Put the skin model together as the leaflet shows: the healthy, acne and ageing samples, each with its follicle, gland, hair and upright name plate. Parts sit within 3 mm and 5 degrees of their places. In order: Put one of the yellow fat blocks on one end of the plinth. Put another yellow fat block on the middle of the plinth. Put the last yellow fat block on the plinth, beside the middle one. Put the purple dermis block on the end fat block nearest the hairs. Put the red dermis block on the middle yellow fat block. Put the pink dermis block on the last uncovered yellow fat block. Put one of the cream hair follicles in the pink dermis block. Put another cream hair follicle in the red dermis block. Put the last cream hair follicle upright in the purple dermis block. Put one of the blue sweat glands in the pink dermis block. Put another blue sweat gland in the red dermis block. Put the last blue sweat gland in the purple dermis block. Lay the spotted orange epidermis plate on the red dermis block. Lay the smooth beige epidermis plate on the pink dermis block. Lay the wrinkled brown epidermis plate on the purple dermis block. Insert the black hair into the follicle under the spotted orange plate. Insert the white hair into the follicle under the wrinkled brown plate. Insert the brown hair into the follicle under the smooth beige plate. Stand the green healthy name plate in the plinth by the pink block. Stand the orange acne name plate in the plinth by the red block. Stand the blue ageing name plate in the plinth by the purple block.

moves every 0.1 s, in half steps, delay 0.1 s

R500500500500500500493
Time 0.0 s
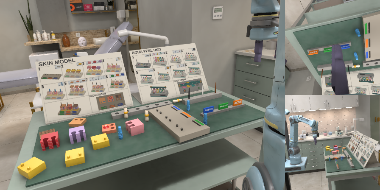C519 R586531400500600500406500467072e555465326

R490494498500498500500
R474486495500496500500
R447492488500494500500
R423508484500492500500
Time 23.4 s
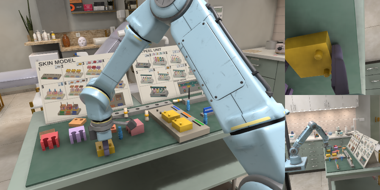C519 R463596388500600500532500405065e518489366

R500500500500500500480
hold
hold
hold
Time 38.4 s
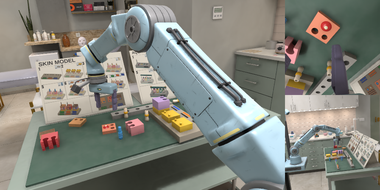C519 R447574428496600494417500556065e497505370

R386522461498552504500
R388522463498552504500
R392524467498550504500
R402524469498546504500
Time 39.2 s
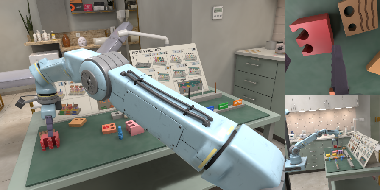C519 R407585415489599496465500594065e474527364

R498502500
hold
hold
hold
R502512500
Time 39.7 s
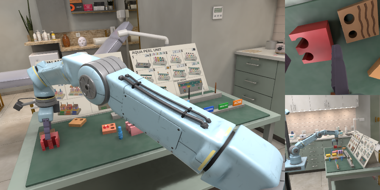C519 R407585415488599496465500594065e474528364

R502526500
R500532500
R500534498
R502526498
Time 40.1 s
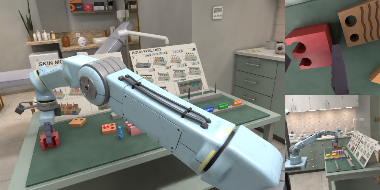C519 R407591415488599496465500594065e474529364

R502516496
R500508496
hold
R500500500
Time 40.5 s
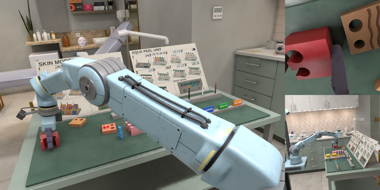C519 R407594415488599496464499593065e474528364

R500498500500500500480
hold
hold
hold
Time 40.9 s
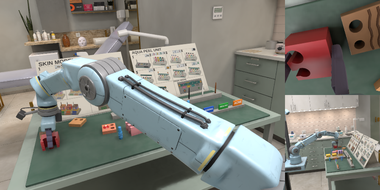C519 R407594415489599496464500593054e474528364

hold
hold
hold
hold
R504482502500492500500
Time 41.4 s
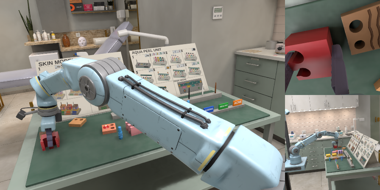C519 R407594415488599496464499593053e474528364

R514464501500478500500
R540458506500454500500
R568468509500432498500
R585478512500422500500
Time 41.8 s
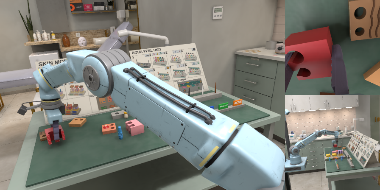C519 R415587416490599493437499577053e480520365

R589484512500418500500
R589488512500420498500
R589490512500420498500e561460523
R591490512500418498500
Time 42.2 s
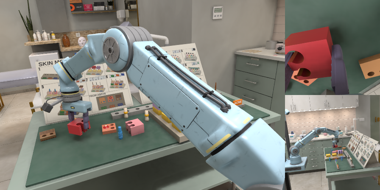C519 R434584418496599489404499527053e493509370

R591490514498418498500
R589490512498418498500
R591490514500424500500
R597488513500452500500
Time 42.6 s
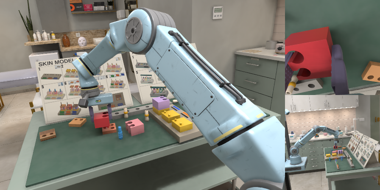C519 R454582421504599489405500467053e506501373

R601488513
R609486517
R611486517500500500500
R609486515
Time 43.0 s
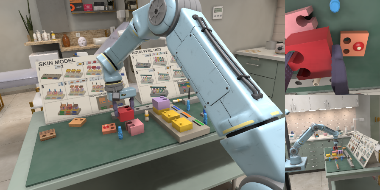C519 R477579424504599489408499460053e520493371

R611486517
R609488517
R611488517
R601492513
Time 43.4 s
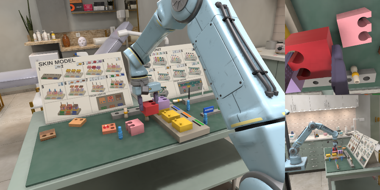C519 R501576428504599489408499460053e533487369

R585496512
R563508511e534498504
R540514506e522504507
R518512503e510504506
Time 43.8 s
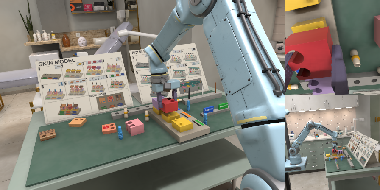C519 R515578430504599489408500460053e540486369

hold
R500500500
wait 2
R500502500500500498500
R500506500
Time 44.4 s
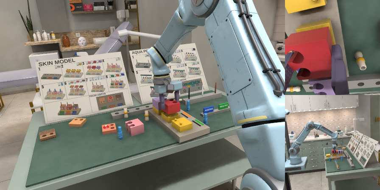C519 R516578430505599489408500460053e540486370

R498508500
R500508500
R500508500
R500510500
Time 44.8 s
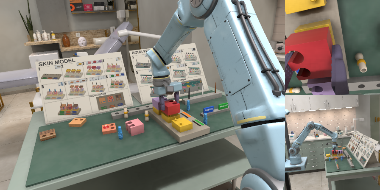C519 R516580430505599489408500460053e540487370

R500510500
R500508498
hold
R500502500
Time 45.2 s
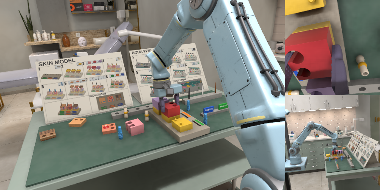C519 R516582429505599489408500460053e540488371

hold
hold
R500502500500500500510
R500502500500500500507
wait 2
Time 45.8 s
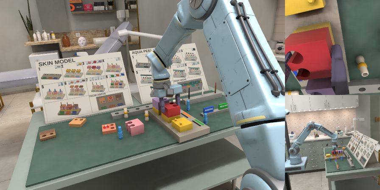C519 R516582430505599489408500460060e540488371

R498498500
R496496498
R496484498
R498464498
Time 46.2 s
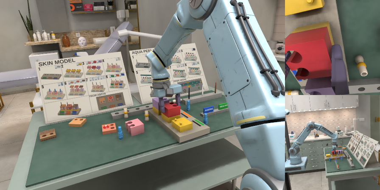C519 R515581429505599489408500460060e540487370

R498438500
R492416498
R466436492502498502500
R427490479506498504500
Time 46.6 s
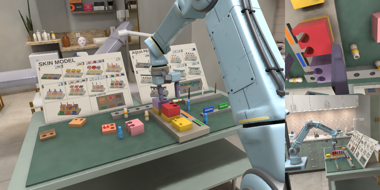C519 R512566428505599490408500460060e539483365

R401538475508496504505
R391556471510496504500
R399556473510496506500
R411554474508498506500
